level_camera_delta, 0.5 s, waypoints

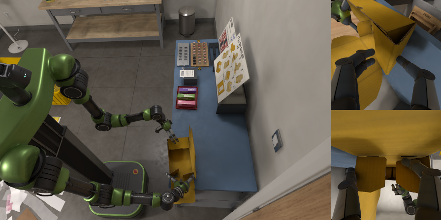R -7 1325 384, 9 58 81, -99 11 3, 126, tips 0 -80 144, 12 42 146, -12 100 130. L -45 1274 596, 49 57 -66, -4 77 63, 46, tips 0 32 144, 12 -32 146, -12 -31 146. Base. Camera 2155, -7 83 55, 100 9 0

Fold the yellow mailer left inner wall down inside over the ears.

R498510501498498496493t500505503i500499501m500498502 L502507479532500502519t500514502i500495501m500494501 B500500500
